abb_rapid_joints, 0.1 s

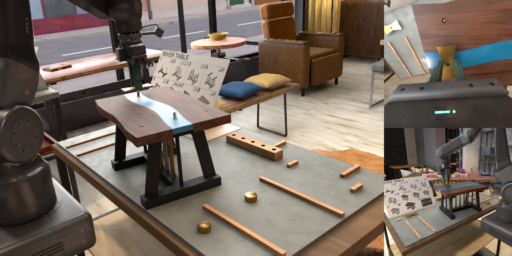R joints -31 25 91 0 64 -139, 471 167 260, 0 0 -100, -18 -98 0, 25. Torso joints 492. Base. Camera -71 -845 532, 55 76 -35, 79 -61 -8
MoveAbsJ [-30.6,24.6,90.8,-0.1,64.5,-139.1], vmax, fine, tool0;
g_MoveTo 25.2;
Set_torso [491.9];
Set_base [0.0,0.0,0.0];

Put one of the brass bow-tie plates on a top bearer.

MoveAbsJ [-30.5,24.9,90.9,-0.1,64.1,-139.2], vmax, fine, tool0;
g_MoveTo 0.0;
Set_base [0.0,0.2,0.0];
